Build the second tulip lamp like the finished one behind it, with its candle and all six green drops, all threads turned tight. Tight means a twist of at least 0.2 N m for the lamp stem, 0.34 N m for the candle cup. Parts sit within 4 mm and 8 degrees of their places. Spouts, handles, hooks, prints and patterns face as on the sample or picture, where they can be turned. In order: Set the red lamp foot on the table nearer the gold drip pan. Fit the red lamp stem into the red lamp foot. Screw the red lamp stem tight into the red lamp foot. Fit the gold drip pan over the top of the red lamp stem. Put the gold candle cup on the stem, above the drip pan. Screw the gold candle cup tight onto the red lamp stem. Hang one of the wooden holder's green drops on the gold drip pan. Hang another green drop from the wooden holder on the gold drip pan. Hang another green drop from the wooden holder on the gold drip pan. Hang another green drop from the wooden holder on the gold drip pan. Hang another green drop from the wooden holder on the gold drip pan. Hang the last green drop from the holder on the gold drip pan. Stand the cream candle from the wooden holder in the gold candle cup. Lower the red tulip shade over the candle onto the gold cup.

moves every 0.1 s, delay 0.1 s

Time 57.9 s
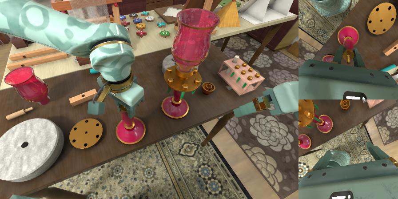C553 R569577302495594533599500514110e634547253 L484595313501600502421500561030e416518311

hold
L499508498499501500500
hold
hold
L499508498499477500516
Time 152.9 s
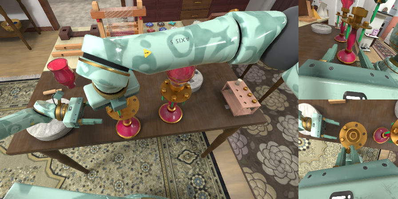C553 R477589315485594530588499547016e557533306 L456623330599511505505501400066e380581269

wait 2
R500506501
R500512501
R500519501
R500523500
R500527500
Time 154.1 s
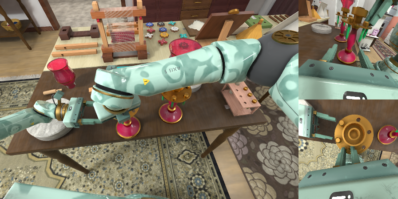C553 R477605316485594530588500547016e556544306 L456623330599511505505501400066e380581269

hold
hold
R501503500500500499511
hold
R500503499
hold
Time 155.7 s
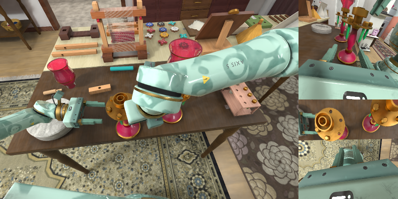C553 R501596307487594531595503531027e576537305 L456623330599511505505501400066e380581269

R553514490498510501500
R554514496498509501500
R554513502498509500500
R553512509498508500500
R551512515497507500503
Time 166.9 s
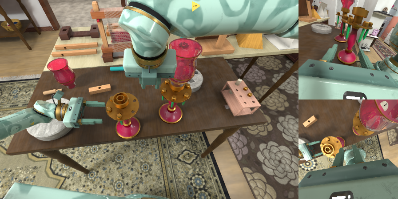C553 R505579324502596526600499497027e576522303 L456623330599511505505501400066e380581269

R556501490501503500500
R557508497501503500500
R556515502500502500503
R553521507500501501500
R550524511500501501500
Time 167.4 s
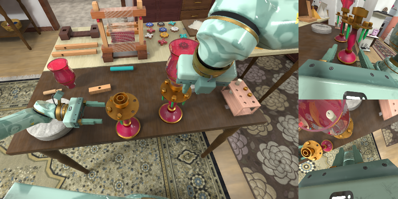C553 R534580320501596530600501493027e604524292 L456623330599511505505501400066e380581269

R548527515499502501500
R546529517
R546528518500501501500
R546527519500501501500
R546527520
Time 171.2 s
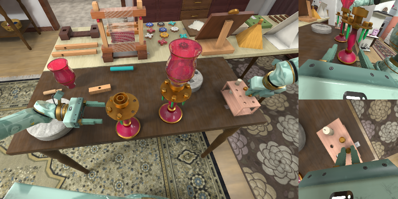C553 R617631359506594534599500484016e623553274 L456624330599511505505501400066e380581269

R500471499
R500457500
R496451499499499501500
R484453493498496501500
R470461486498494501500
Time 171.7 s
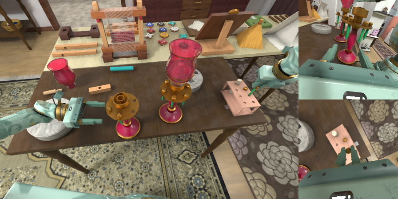C553 R617614359505594534599500484016e627546271 L456623330599511505505501400066e380581269

R459472481497491502500
R452481478497489502500
R449485477497488502500
R449485476497488502500
R449484475498488502500e497487504
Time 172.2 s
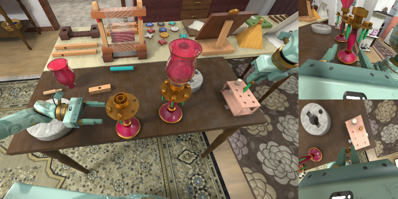C553 R596599349498595531600502500016e629539268 L456624330599511505505501400066e380581269

R450484475498489501500
R451485474499489501500
R451485473500489501500
R451486472500489500500
R451485472501489499500
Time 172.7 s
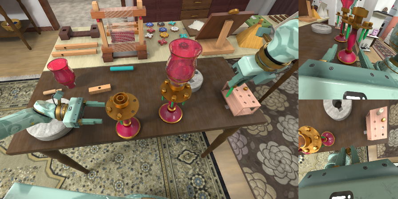C553 R570590336491595528598503521016e627533270 L456623330599511505505501400066e380581269

R451485473501488499500
R452486473501488499500
R450487475501489499500
R448489477502488499500
R446492482501487499500e466484529
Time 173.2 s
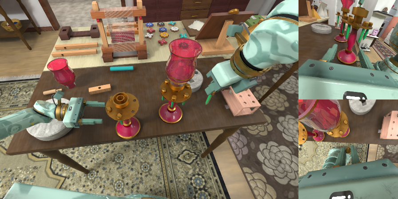C553 R544582322488595529592500540016e619528280 L456623330599511505505501400066e380581269

R445495486501487500500
R444499492500486500500
R444502498500486501500
R443506504500486501500
R444509508500485502500
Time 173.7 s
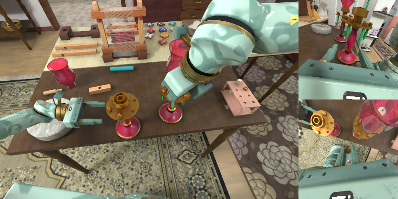C553 R515580316482595526579498561016e597523296 L456624330599511505505501400066e380581269

R445511510501485502500
R449514510501487502500
R463518507501490502500
R479520505500494502500
R491514503
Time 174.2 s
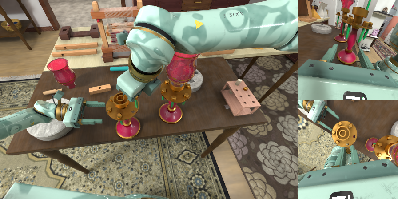C553 R489586320475595521562499578016e575529304 L456624330599511505505501400066e381581269

R498507501
R499503500
hold
hold
hold
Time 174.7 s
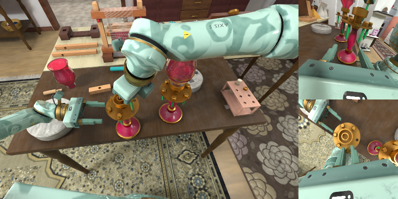C553 R486590321474594520561500579016e573531305 L456624330599511505505501400066e380581269

R500506499
R500512499
R500519499
R500523499
R500526499
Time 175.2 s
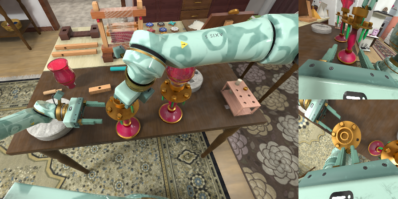C553 R486597321474594520561500579016e572536305 L456624330599511505505501400066e380581269

R501527500
R501522500
R500515500
R500508499
hold
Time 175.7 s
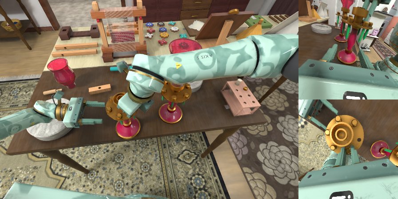C553 R486605321473594521561500579016e572541306 L456623330599511505505501400066e380581269

hold
hold
R501504500500500499511
hold
hold
R500503499
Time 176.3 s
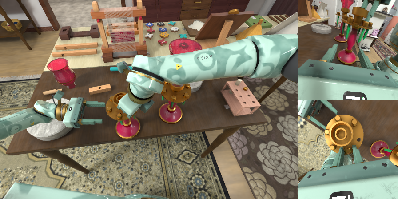C553 R486606321474594521561499579027e572541306 L456624330599511505505501400066e380581269

R500496499
R500483499
R504469498500501500500
R513462495500503500500
R526466490500506500500
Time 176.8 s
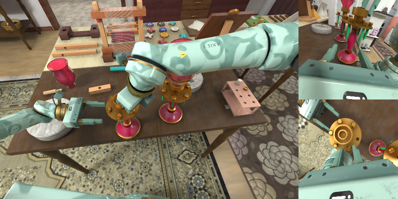C553 R489594320474594521562499578027e575534305 L456623330599511505505501400066e381581269

R539478486501509500500
R548488483501511500500
R551491482501512500500
R552492483500512500500
R553494487500512500500
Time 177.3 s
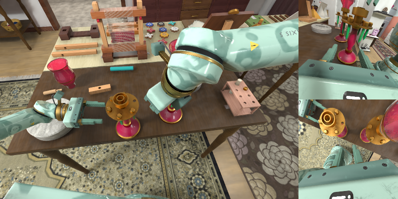C553 R510586312478594527575499566027e592528299 L456623330599511505505501400066e380581269

R555498493500510499500
R555502500499509499500
R554506507498507500500
R552509514497505500500
R549512520497504499503
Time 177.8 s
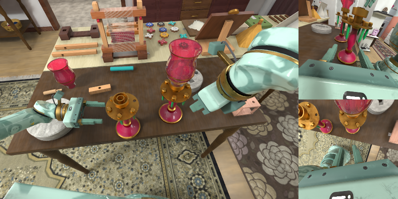C553 R538586312482594529584500554027e617529282 L456623330599511505505501400066e380581269

R546514524496502499500
R543516528496501499500
R542517530496500499500e508502488
R541518532497500498500
R540518532497501498500
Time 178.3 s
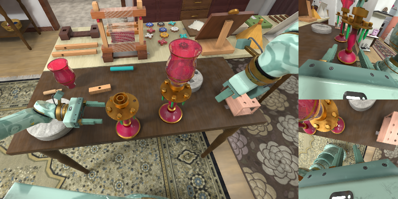C553 R562593327483596523586503552030e627533270 L456624330599511505505501400066e380581269

R539518531497502499500
R539518532497503499500
R539519532497504498500
R539519531497505498500
R540519531498506498500
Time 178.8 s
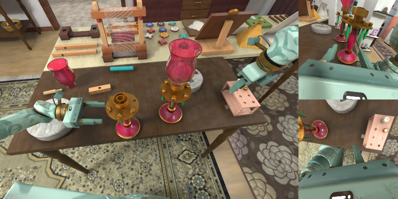C553 R583603344486598517588504547030e626537272 L456624330599511505505501400066e380581269

R540520531498508498500
R540521531498510497500
R540521531499511497500
R539523529499511497500
R537526528499511497500
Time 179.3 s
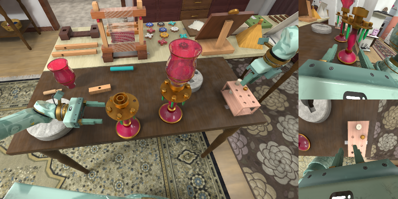C553 R605613360492599514595503532030e619542281 L456624330599511505505501400066e380581269

R528527522500509497500
R515527513
R505521505501502499500
R501512502
hold
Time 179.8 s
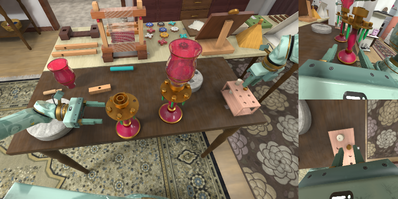C553 R615626368496599514598501522030e606553291 L456624330599511505505501400066e380581269

R499502501
hold
hold
hold
R500507500
R500512500
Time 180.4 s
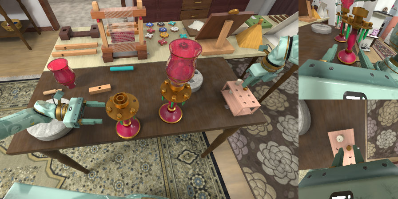C553 R615626368496599515598501522030e605553291 L456624330599511505505501400066e380581269

R500514500
R501512500
R500508499
R500503500
hold
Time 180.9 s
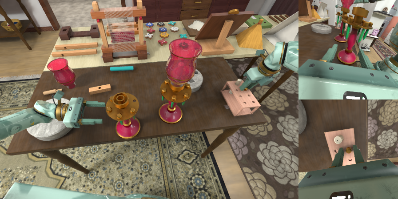C553 R615631368496599515598501522030e603557292 L456624330599511505505501400066e380581269

hold
hold
R501501500500500500470
hold
R500501500
hold
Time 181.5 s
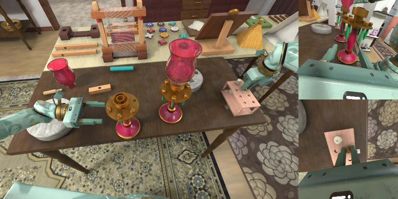C553 R615631368496599515598501522016e602557292 L456624330599511505505501400066e380581269

hold
hold
R500488500
R500473500
R500458500
R497452498
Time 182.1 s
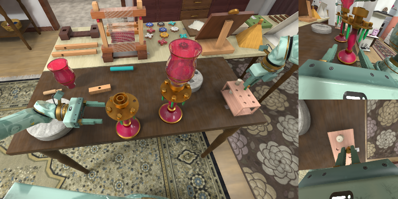C553 R615624368496599515598500522016e605553291 L456624330599511505505501400066e380581269

R487452493499496500500
R476458487498491500500
R465467481498487500500
R458476477498485501500
R454480475498484501500
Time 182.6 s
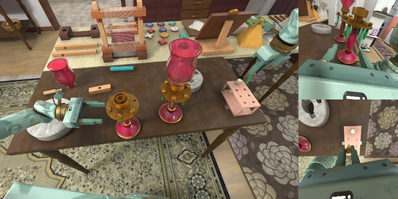C553 R604601362495599513594500535016e615538285 L456624330599511505505501400066e380581269

R454480474498483501500
R455479474498483500500
R456479473499483500500
R457479472500484500500
R457479472500484500500e499481497
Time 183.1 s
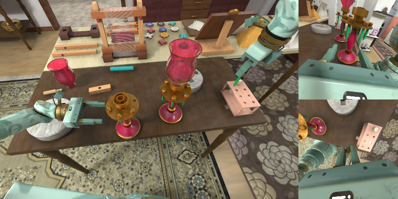C553 R581590348493599510579500562016e619530280 L456624330599511505505501400066e380581269

R458478471500484500500
R458478471501483499500
R459478471501483499500
R459478470501484499500
R458478470501484498500
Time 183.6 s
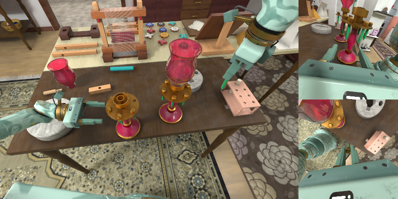C553 R559578333492599509557497582016e618522279 L456624330599511505505501400066e380581269

R457479472501484498500
R454482475501483499500
R452484478500483499500
R449488483500484499500
R447493490500484500500
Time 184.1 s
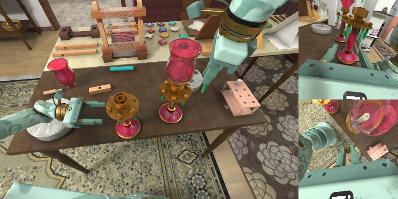C553 R536567320493599509531493595016e608513285 L456624330599511505505501400066e380581269

R446500498499485501500
R446506505498486502500
R448511513498488502500
R450516518498490503500
R452518521498491503500
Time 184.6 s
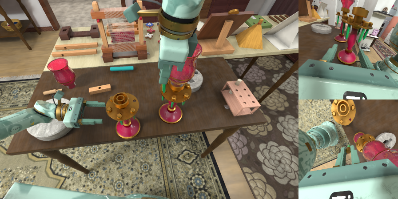C553 R508569322490599504506497600016e585512297 L456624330599511505505501400066e380581269

R454521521498491503500
R461529518498492503500
R470537515499494502500
R484537509
R494530504
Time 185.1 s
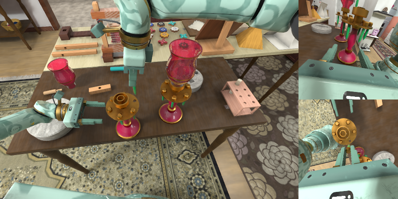C553 R487585331487599498492501600016e561525305 L456624330599511505505501400066e381581269

R500518501501500501500
R501508500
hold
hold
R500501500
hold
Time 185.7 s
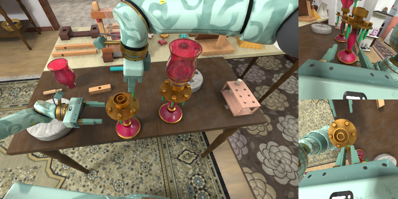C553 R487590331486599499492500600016e561527305 L456624330599511505505501400066e381581269

hold
R500506499
R500512499
R500519499
R500523499
R500527499
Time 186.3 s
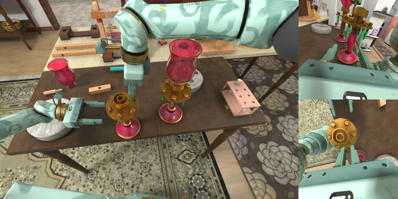C553 R487594331486599499492500600016e561530306 L456624330599511505505501400066e381581269

R501527499
R501522500
R500515500
R500508499
hold
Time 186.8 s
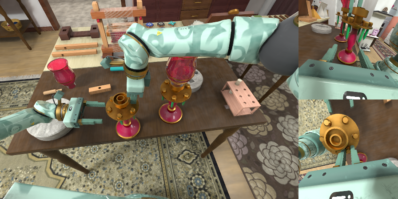C553 R487606331486599499492500600016e560537306 L456624330599511505505501400066e380581269

hold
hold
R501503500500500500511
hold
hold
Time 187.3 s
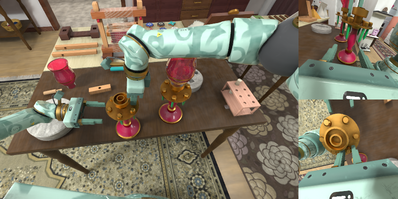C553 R487606331486599499492500600027e561537306 L456624330599511505505501400066e381581269

hold
R500494500
R500481500
R502467497500502500500
R507458491501505500500
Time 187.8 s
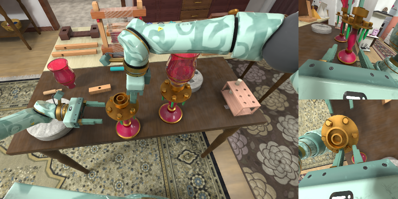C553 R487601331486599499493500600027e561535306 L456624330599511505505501400066e380581269

R514458483503510500504
R523465474504515500500
R528470468505519501503
R531473466505521502500
R534475469504521502500
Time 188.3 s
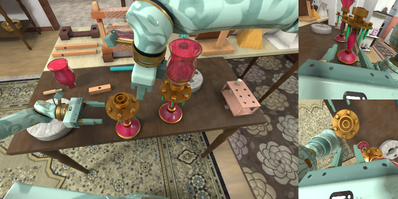C553 R497581319485598510517493598034e574521303 L456624330599511505505501400066e380581269

R540479475504522502500
R547485485503522503504
R552493497502521503500
R554501507501520503500
R553508514500518502500
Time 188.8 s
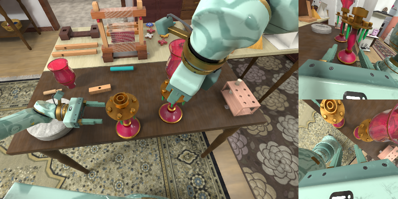C553 R521572312486596522554489584038e598515293 L456624330599511505505501400066e380581269

R550512520499515502500
R548514524499513501500
R547516526499512501500
R545518527499511501500
R544519528500511501500
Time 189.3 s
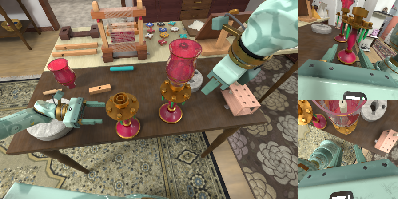C553 R546578323488596524574492567038e617522280 L456624330599511505505501400066e380581269

R544519529500511501500
R543519530500512500500
R542519530500512500500
R542520530500513501500
R542521531500514501500
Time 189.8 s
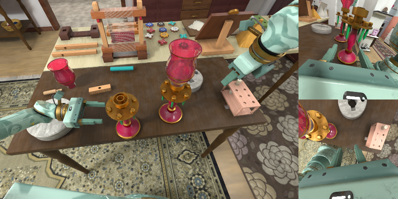C553 R571589341492596525588495548038e625531273 L456624330599511505505501400066e380581269

R540521532501514501500
R538522533501515501500
R537523534502516501500
R537523535503517501500
R535524536503518501500
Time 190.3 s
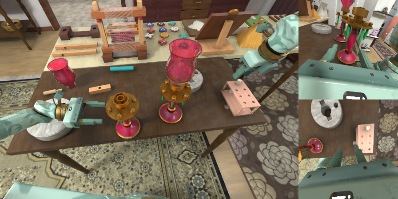C553 R592600359496596528598497522038e622538277 L456624330599511505505501400066e380581269

R534525536503519501500
R532527536504519501500
R530530534505518501500
R523531526504514501500
R512529515503508501500
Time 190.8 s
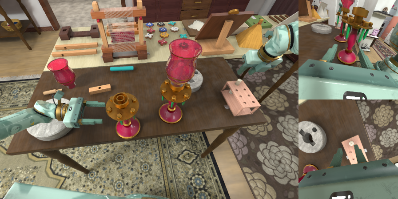C553 R608613375503594533600500492038e614546285 L456624330599512505505501400066e380581269

R504521507502503500500
R500511502
R500504501
hold
hold
